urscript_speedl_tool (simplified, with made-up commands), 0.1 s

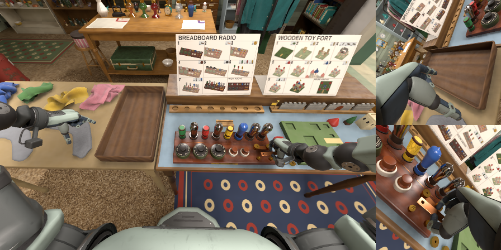R 355 552 261, -4 100 -1, 1 1 100, 6, tips 14 25 91, 15 49 92, 5 38 54, -8 36 48. L -374 421 283, 0 100 0, -52 0 -86, 61, tips 12 11 103, 13 -89 104, 5 -36 62, -9 -34 55. Base. Camera 1397, 0 80 59, 100 -1 0

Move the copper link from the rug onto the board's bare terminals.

right: speedl(in_tool([-0.001, -0.002, 0.051, 0.05, 0.20, 0.09]), a=5)
right: rq_move(255)
right: set_thumb([0.000, 0.000, 0.000])
right: set_index([0.000, 0.000, 0.000])
right: set_middle([0.000, 0.000, 0.000])
right: set_ring([0.000, 0.000, 0.000])
left: speedl(in_tool([0.000, 0.000, 0.000, 0.00, 0.00, 0.00]), a=5)
left: rq_move(61)
left: set_thumb([0.000, 0.000, 0.000])
left: set_index([0.000, 0.000, 0.000])
left: set_middle([0.000, 0.000, 0.000])
left: set_ring([0.000, 0.000, 0.000])
set_base([0.000, 0.000, 0.00])
